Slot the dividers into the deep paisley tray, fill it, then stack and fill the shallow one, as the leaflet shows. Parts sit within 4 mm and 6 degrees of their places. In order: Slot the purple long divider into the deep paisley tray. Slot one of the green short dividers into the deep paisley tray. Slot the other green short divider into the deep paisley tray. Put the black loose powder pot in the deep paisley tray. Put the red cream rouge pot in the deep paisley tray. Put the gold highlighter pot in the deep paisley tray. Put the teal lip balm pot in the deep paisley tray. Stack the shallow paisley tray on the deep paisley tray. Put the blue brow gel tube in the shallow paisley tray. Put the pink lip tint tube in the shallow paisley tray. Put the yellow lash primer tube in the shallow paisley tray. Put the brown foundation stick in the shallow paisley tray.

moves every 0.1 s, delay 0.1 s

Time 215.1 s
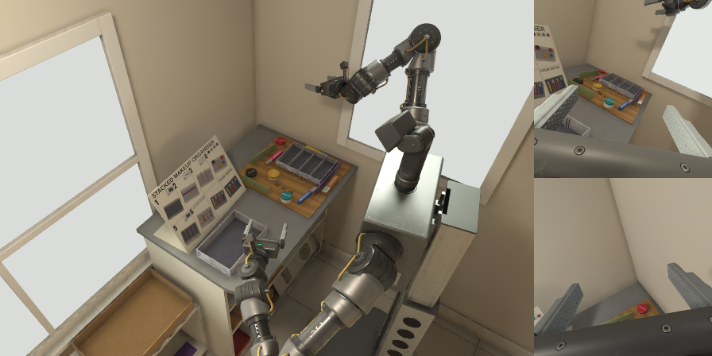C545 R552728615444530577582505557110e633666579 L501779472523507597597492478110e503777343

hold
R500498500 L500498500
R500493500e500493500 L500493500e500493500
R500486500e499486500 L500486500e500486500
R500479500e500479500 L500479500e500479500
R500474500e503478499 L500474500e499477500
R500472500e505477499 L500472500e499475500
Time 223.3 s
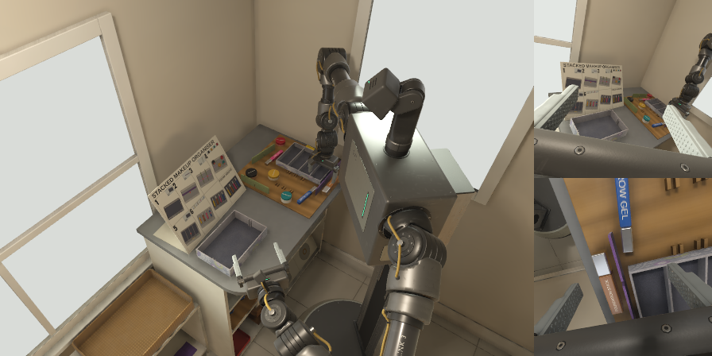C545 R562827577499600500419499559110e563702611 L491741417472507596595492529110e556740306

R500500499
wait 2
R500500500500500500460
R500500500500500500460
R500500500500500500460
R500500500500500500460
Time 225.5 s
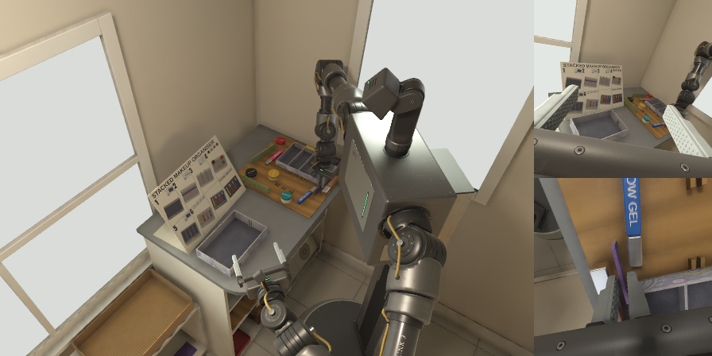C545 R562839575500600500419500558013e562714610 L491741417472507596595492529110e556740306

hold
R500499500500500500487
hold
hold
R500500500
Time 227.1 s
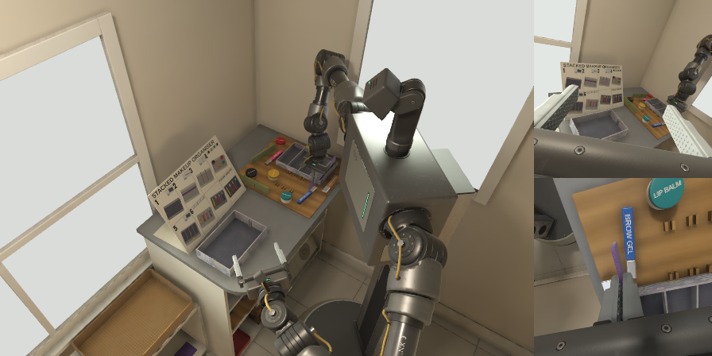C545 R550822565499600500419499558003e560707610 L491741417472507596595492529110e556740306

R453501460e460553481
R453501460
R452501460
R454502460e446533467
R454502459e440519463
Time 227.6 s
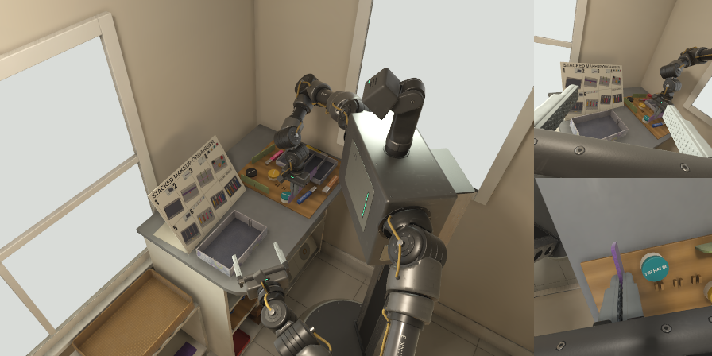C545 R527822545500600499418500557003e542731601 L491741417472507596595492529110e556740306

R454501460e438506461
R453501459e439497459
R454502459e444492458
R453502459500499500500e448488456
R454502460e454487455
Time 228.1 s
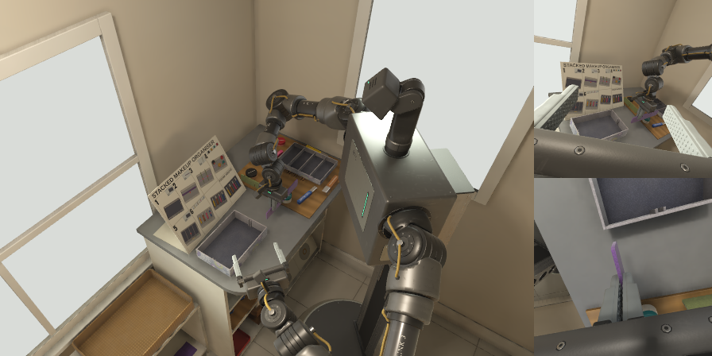C545 R503823525500600500418500557003e512734581 L491741417472507596595492529110e557740306

R453501460e460488455
R454502460e467494455
R454502460e473499455
R454503460e477501454
R454502460
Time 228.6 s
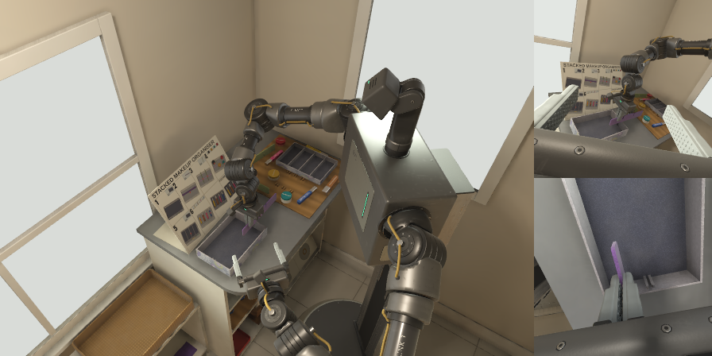C545 R480824505501600500418501557003e493730559 L491742417472507596595492529110e556740306

R454503460
R455503461500499501500
R464502468
R474501478
R487500489
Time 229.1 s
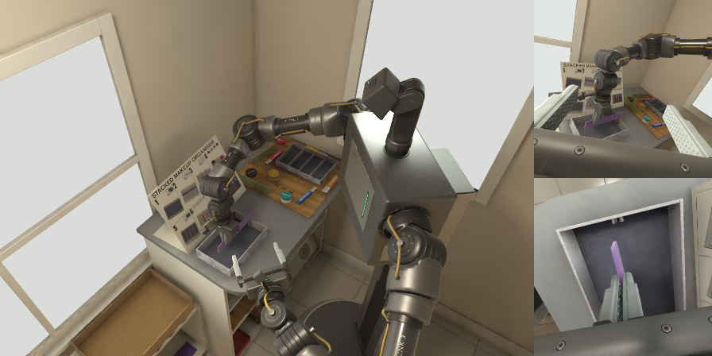C545 R458826486501600500417501556003e484731534 L491742417472507596595492529110e557740306

hold
R500500501
hold
hold
R500505499
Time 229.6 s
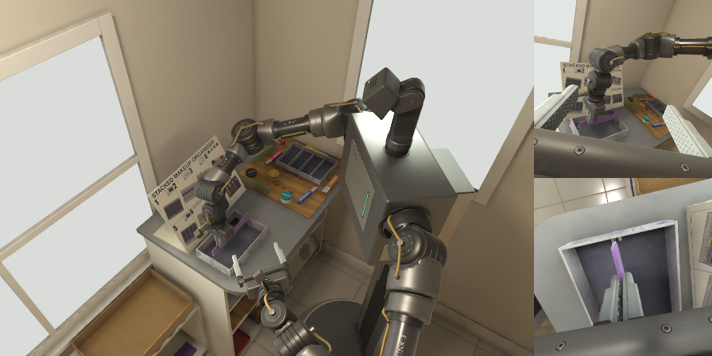C545 R455826484500600500417500556003e484730530 L491741417472507596595492529110e557740306

R500510500499501500500
R500515501
R499516501
R500518500
R500518500
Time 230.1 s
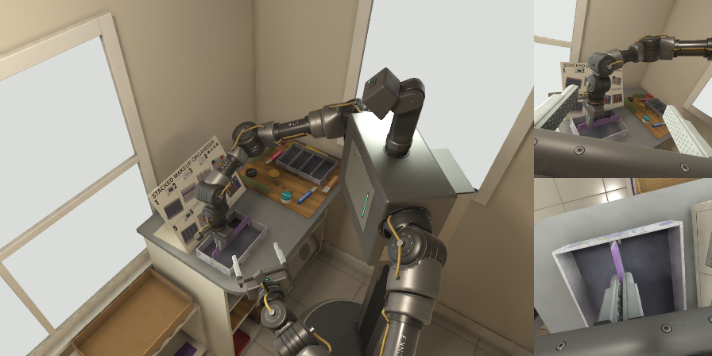C545 R455831484500600499418501557003e485733529 L491741417472507596595492529110e557740306

R500517500
R501516500
R501513500
R500510501
hold
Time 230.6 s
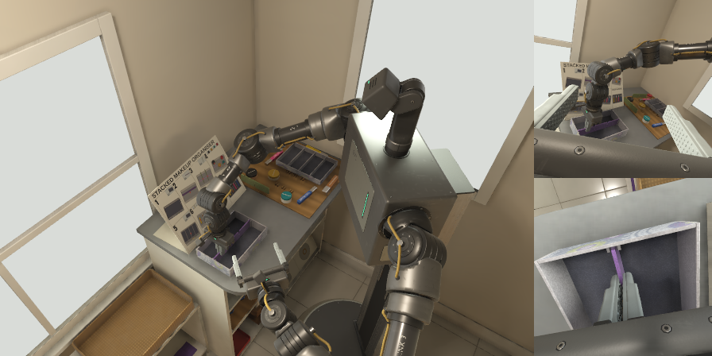C545 R455839484500600499418500557003e486738526 L491741417472507596595492529110e557740306

hold
R500502500
hold
hold
R500502500500500500513
hold
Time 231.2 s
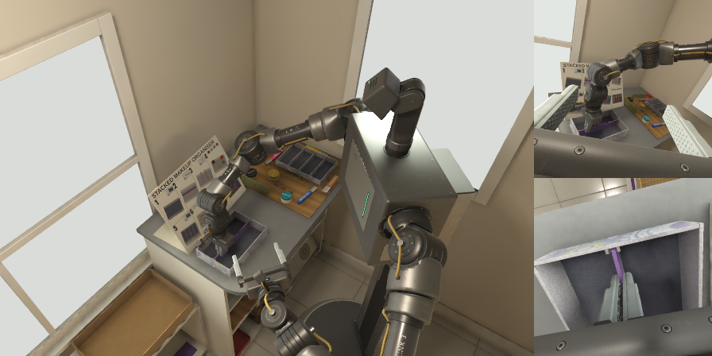C545 R455840484500600499418500557003e486739525 L491741417472507596595492529110e557740306

hold
hold
R500494500
R501484500
R501475505
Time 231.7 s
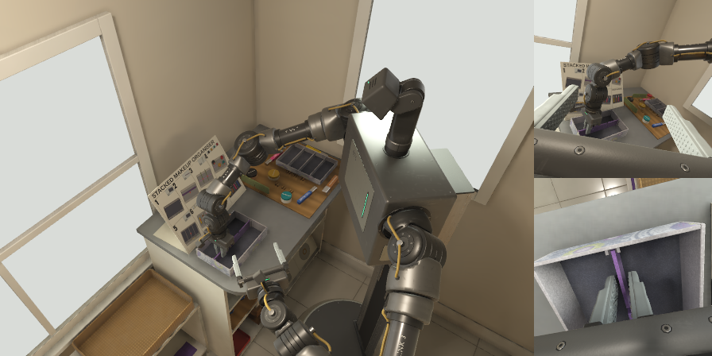C545 R455840484500600500418500557016e486739525 L491741417472507596595492529110e557740306

R503469514500501500500
R506472528500502500503
R511483543
R513494552500502500500
R514499555500502499500
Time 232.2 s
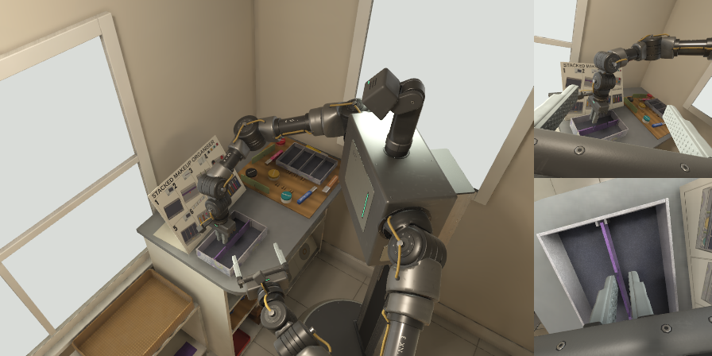C545 R457828493499600500419500558019e486731539 L491742417472507596595492529110e557740306

R514499555500502499500
R514500555500502500500
R514500555500503500500
R514500556
R514499556500502500500
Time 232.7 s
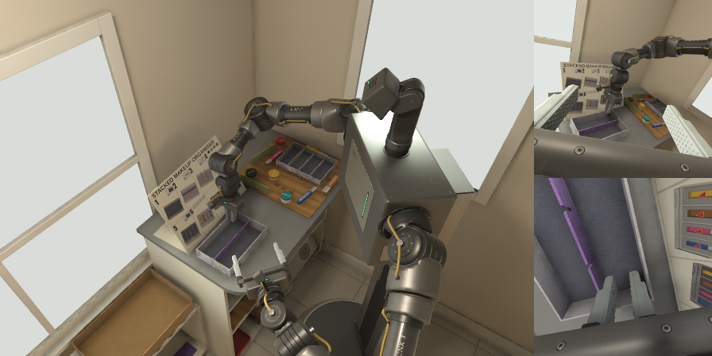C545 R464828521500600500421500561019e496729564 L491741417472507596595492529110e557740306

R514500556500502500500
R514500556500503500500
R514500555500503500500
R514500555
R514500556500502500500
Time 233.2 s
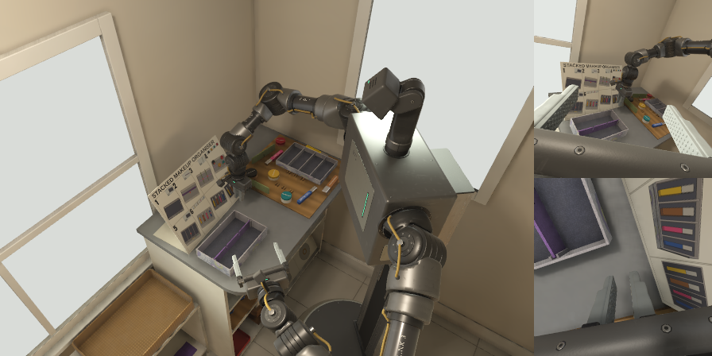C545 R471828549500600500424500564019e509725583 L491741417472507596595492529110e557740306

R514500556500503500500e525488524
R514499555
R513499554500502500500
R514499555500502500500
R514500555500503500500
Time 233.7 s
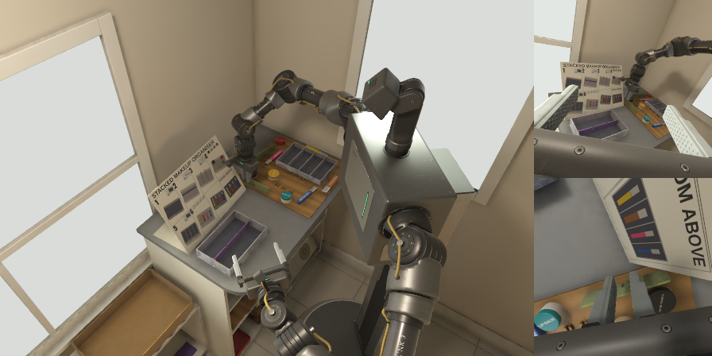C545 R478828576500600499426500567019e523720595 L491741417472507596595492529110e556740306

R514500556500503500500
R514500556
R514500556501502500500
R514500556501503500500
R514500555
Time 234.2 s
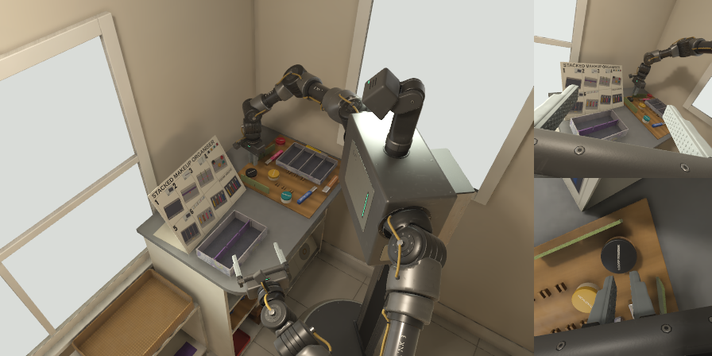C545 R485828604500600499429500570019e532718600 L491741417472507596595492529110e556740306

R512499550500502500500
R509499538
R506500523500501500500
hold
hold
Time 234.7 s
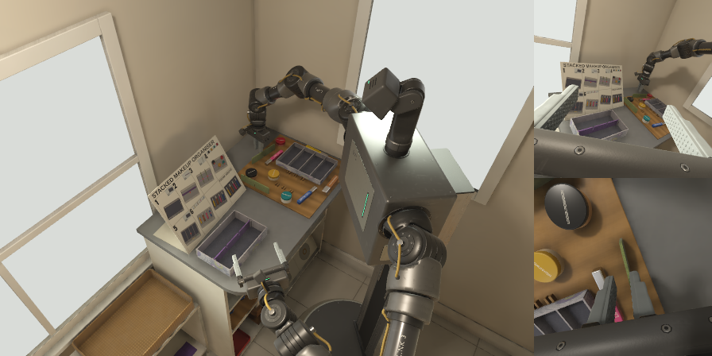C545 R491828626500600499431501572019e533719601 L491741417472507596595492529110e556740306

hold
hold
R498510501501500500500
R497521502501499500500
R498527501
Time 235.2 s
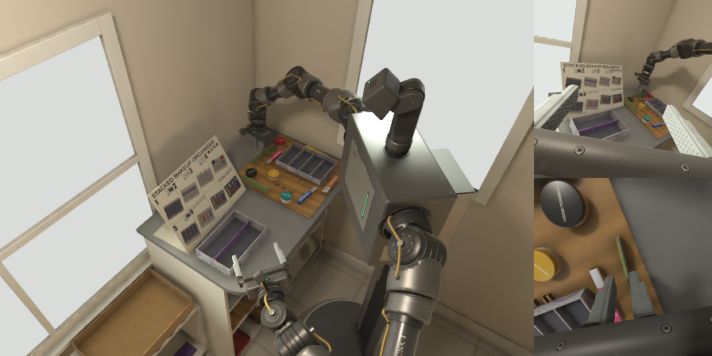C545 R491829626500600500431500572019e532720600 L491741417472507596595492529110e556740306

R499524501
R500519500
R501513500
R501506500
hold
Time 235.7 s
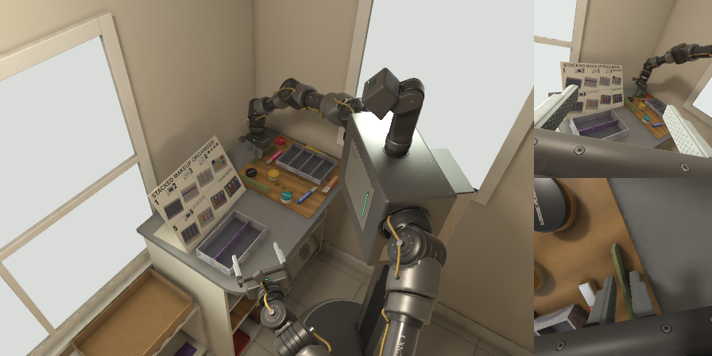C545 R490840627500600500430500572019e527729595 L491741417472507596595492529110e556740306

hold
R500500500500500500481
hold
hold
hold
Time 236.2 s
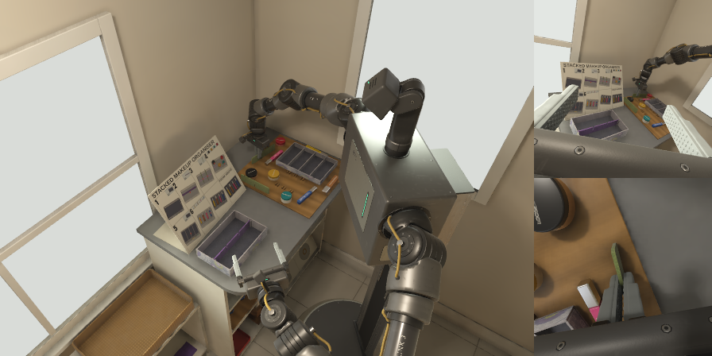C545 R490840627500600500430500572003e527730595 L491741417472507596595492529110e556740306

hold
hold
R500489499
R500478499
R499464497500501500500
R499460490500503500500
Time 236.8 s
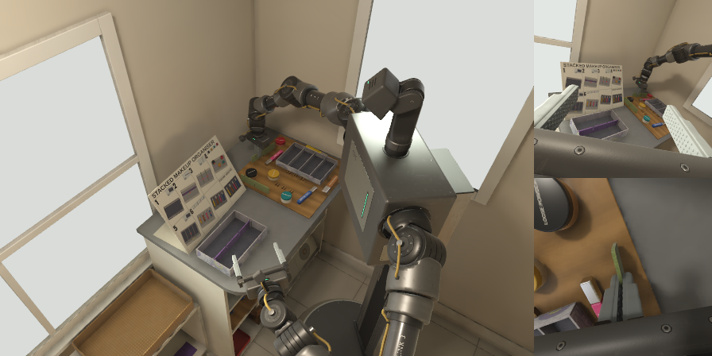C545 R490836626500600500430500572003e529726597 L491741417472507596595492529110e556740306

R497466473500507500500
R496479456500511500500
R494491445500514500500
R492496442499516500500
R491500441499516500500e491500496
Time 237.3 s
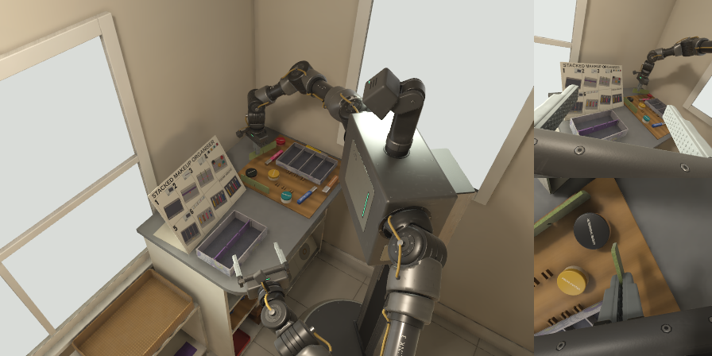C545 R488823611499600501441499581003e536715603 L491741417472507596595492529110e556740306

R491501440499516499500e484502492
R490501440500517499500
R489501441500517500500
R488501441500517500500
R487501441499517500500
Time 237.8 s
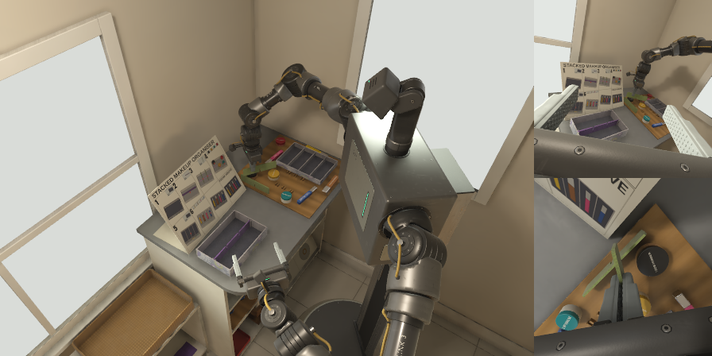C545 R483823582500600501466499594003e529717599 L491741417472507596595492529110e557739306

R485501441499517500500
R484502443500517500500
R483502443500517500500
R482502442500517500500e465511467
R481502443500518500500
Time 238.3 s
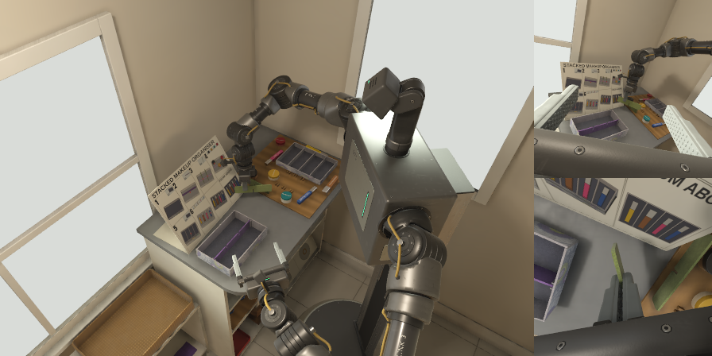C545 R476824553500600500495500600003e515724588 L491741417472507596595492529110e557739306

R480501443500518500500
R480502445500518500500
R479503445500517500500
R478503445500517500500
R477503445500518500500
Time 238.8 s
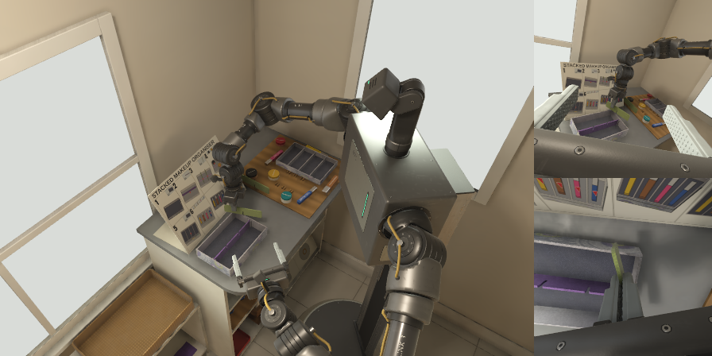C545 R465825525500600500526500597003e499730568 L491741417472507596595492529110e556740306

R476503445500518500500
R476503447500517500500
R480502458500514501500
R485501470500510501500
R493500485500505501500
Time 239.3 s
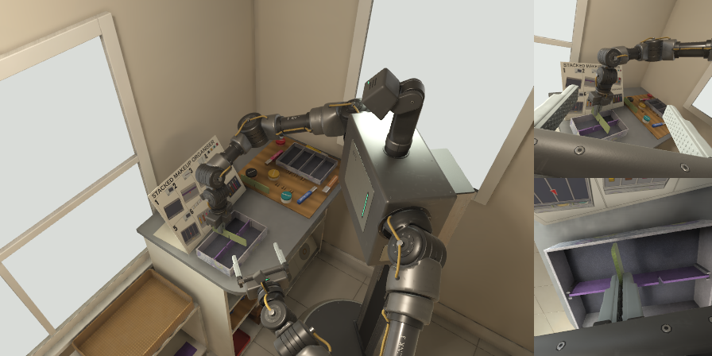C545 R454826499501600500552500585003e488735543 L491742417472507596595492529110e556740306

R498500495
hold
R500500501
hold
R500502500
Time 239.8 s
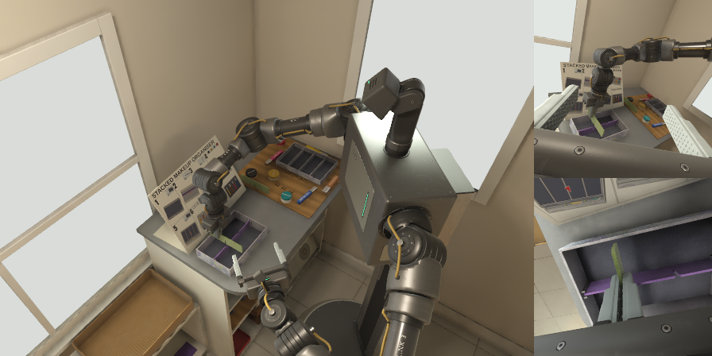C545 R452827495500600500556500583003e487735538 L491741417472507596595492529110e556740306

R500507501500501499500
R500512502
R500516502
R500517501
R500518500
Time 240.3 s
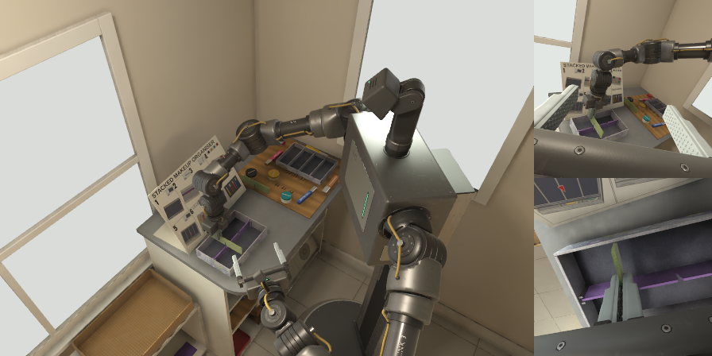C545 R452831495501600500557499582003e487737537 L491741417472507596595492529110e556740306

R500517500
R501517500
R500515500
R500512500
R500508500
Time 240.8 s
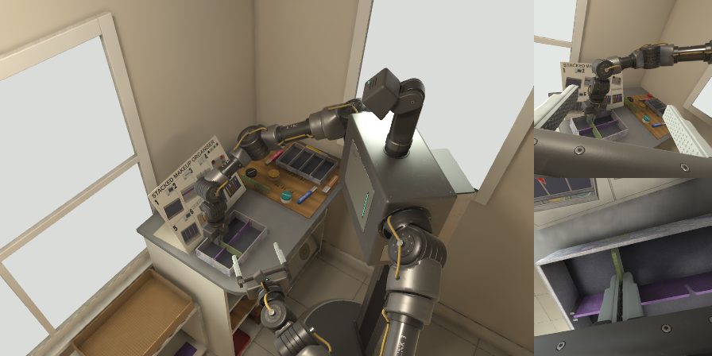C545 R452839495501600500557499582003e489741534 L491741417472507596595492529110e556740306

hold
hold
R500501500499500500500
hold
hold
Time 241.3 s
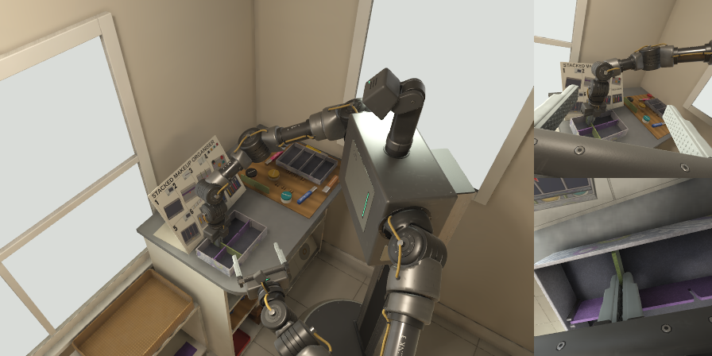C545 R452841496500600500557500582003e489742533 L491741417472507596595492529110e556740306

R500501500500500500513
hold
hold
hold
R501497500
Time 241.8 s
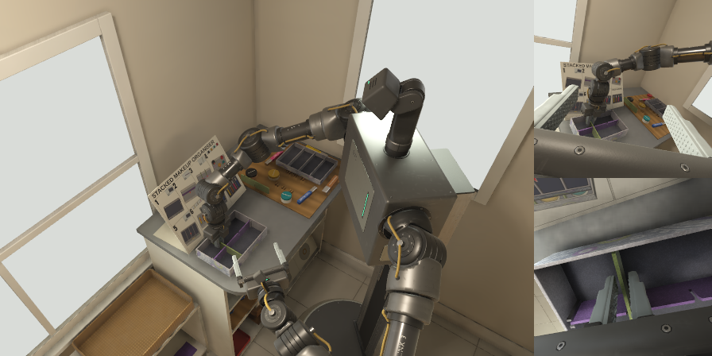C545 R452841496500600500557500582016e489743533 L491742417472507596595492529110e556740306

R501489500
R501479502
R503471509501500501500
R507468520502500502503
R512476535503500504500
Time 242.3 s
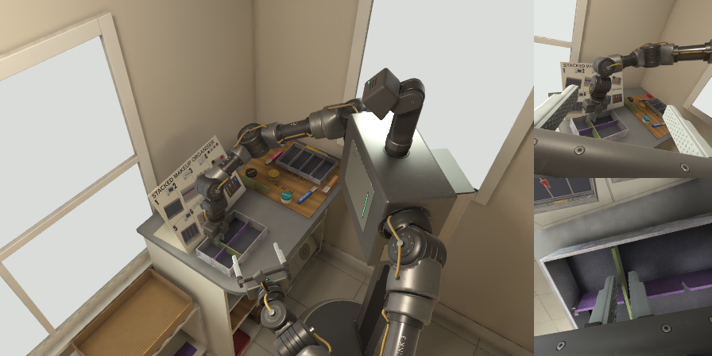C545 R452834497500600500557500582016e489739538 L491741417472507596595492529110e556740306

R517487547504500505500e514489550
R520496554504500506500e519492551
R521499555504500506500
R521500556505501506500
R521500555505501507500
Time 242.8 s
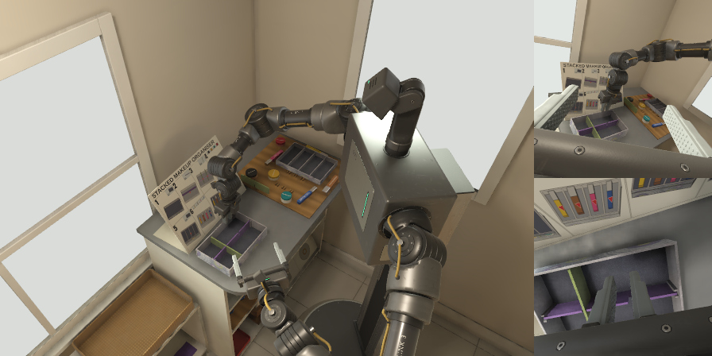C545 R460827519490599506557500582019e496734561 L491741417472507596595492529110e557739306

R521499555505500507500
R521499555505500507500
R521499556505500506500
R520499555505501507500
R521499556505501507500
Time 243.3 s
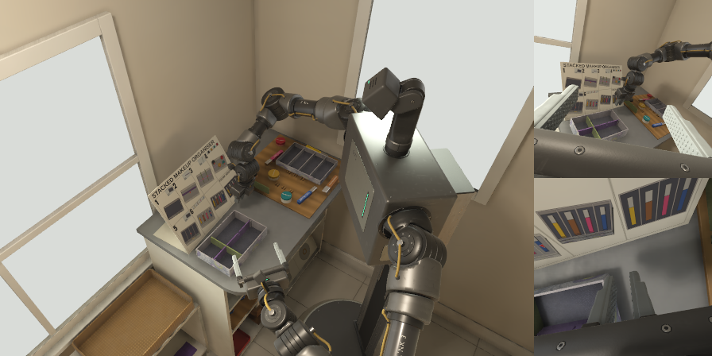C545 R471827546479597515558500582019e512731583 L491741417472507596595492529110e557740306

R521498555505500507500
R521498555505500507500
R520498553504500507500
R516499543503500506500
R511499531502500504500
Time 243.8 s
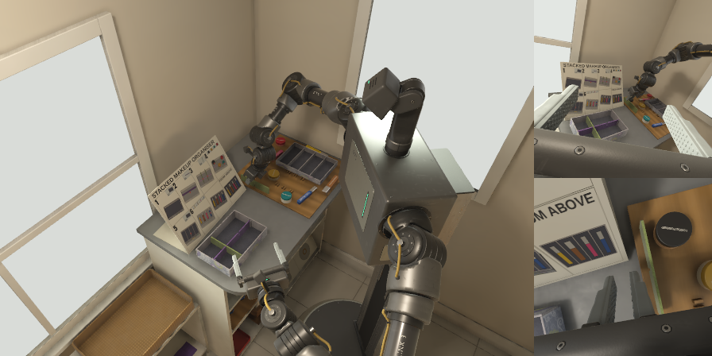C545 R481826573468592523558500581019e533724600 L491741417472507596595492529110e557740306

R506499516
R502499505501500501500
hold
hold
hold
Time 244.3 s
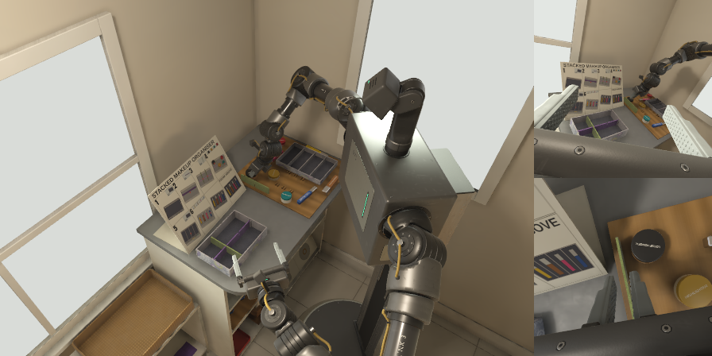C545 R484826582464590526558500581019e540721603 L491741417472507596595492529110e557740306

R497511503500500500494e493504496
R493522505
R490529506
R492528505
R495522504
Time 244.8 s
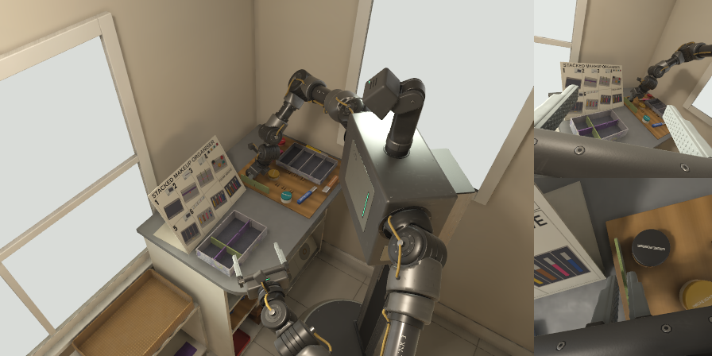C545 R482833583465590526558500581013e537724601 L491741417472507596595492529110e557740306

R497514502
R499506501
R500502500
hold
R500500500500500500487
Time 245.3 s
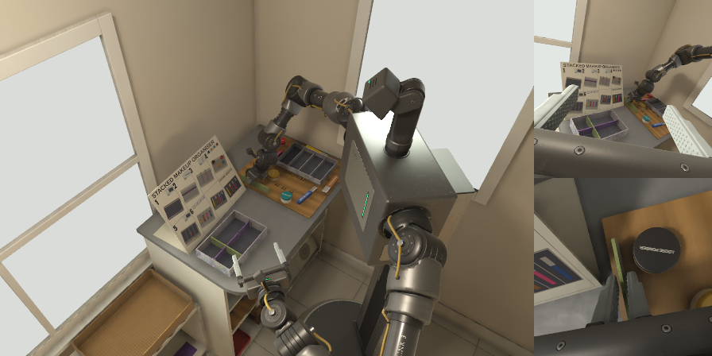C545 R481840584464590526558500581013e535728599 L491741417472507596595492529110e556740306

hold
hold
hold
hold
hold
R500490500
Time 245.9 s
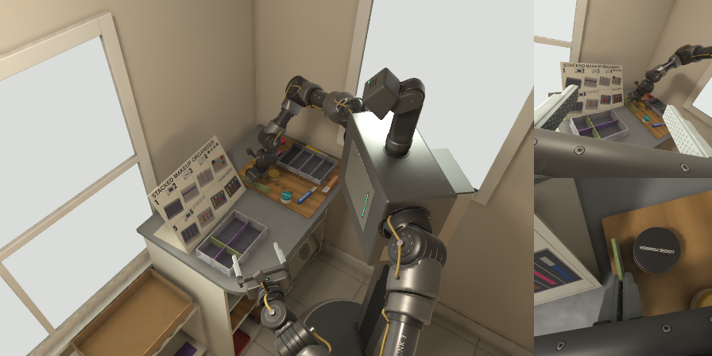C545 R481840584464590526558500581003e535728599 L491741417472507596595492529110e556740306

R500479499
R502468496
R505464490
R513470478
R519480464
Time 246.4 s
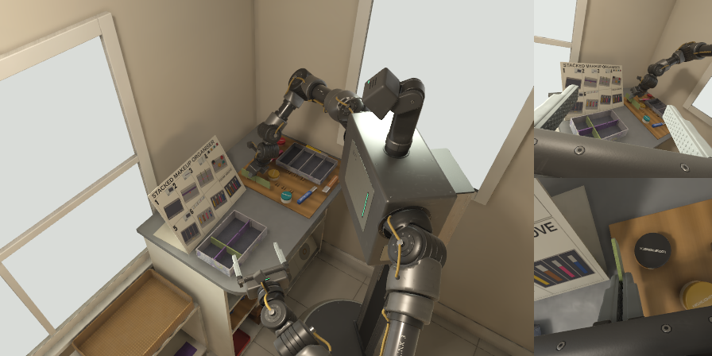C545 R482827582464590526558500581003e537722602 L491741417472507596595492529110e556740306

R523492454500499499500
R521497451e478514486
R513501448e466520478
R503502446e455525466
R492503446e448528456
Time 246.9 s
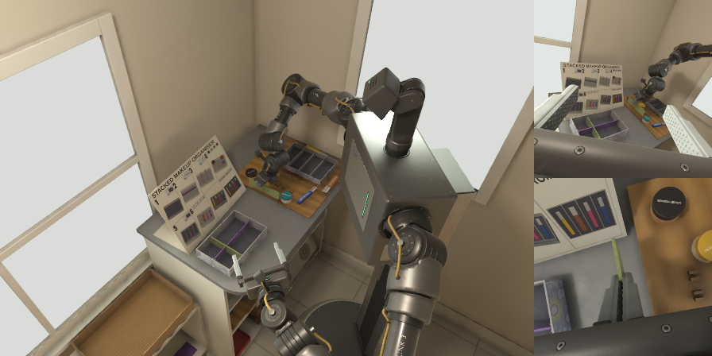C545 R491824559464590525557500582003e531726598 L491741417472507596595492529110e556740306

R484503446e443522448
R478503447e440511442
R475502450e441497439
R472502452500499500500e447487438
R469502454e454481440
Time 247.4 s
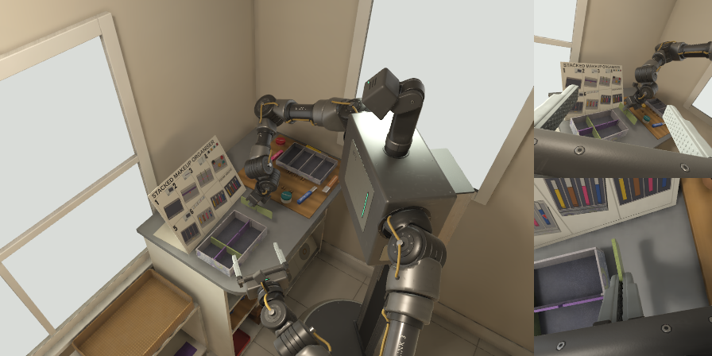C545 R482825533464590525557500582003e504734573 L491742417472507596595492529110e556740306

R467502455e464485443
R468502458500500500500e475493451
R474502466
R481501476
R490500488
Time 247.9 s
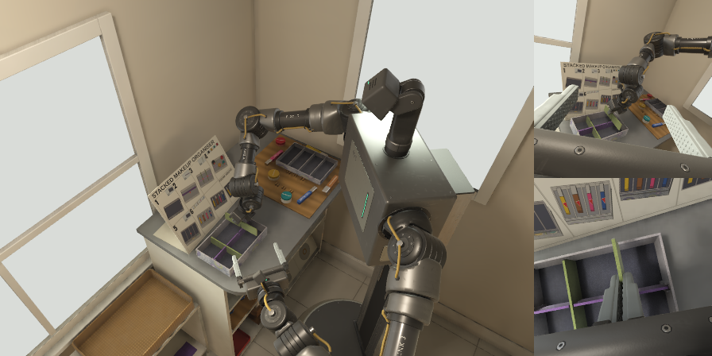C545 R467826513464590525557500582003e487728547 L491742417472507596595492529110e556740306

hold
hold
hold
hold
R500506500
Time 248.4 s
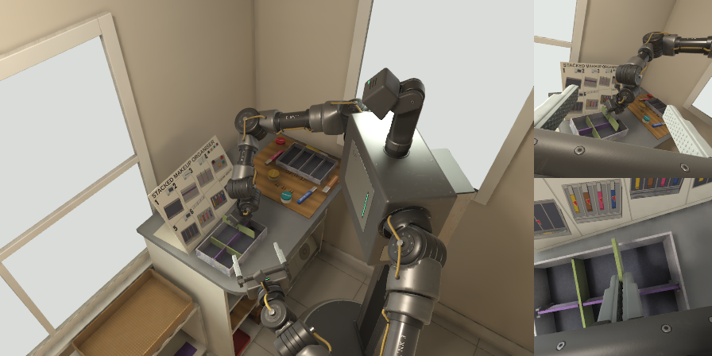C545 R465826511464590524557500582003e486728544 L491741417472507596595492529110e556740306

R500511500501500500500
R500515501
R499516500
R500517500
R500517500
